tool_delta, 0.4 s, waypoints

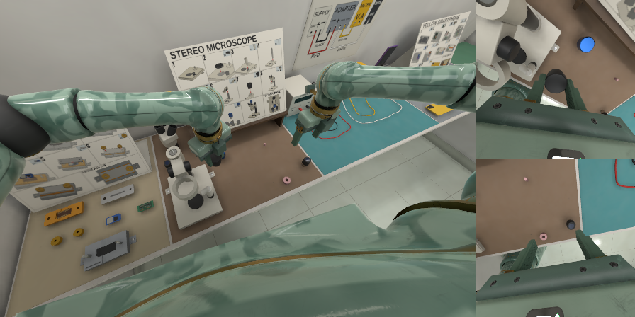R 231 428 345, 0 100 0, 91 0 41, 77. L -74 434 268, 0 100 2, 70 -1 71, 38. Base. Camera 605, 0 85 52, 100 0 0

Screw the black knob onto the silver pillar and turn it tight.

R500500500 L560445410501499490463
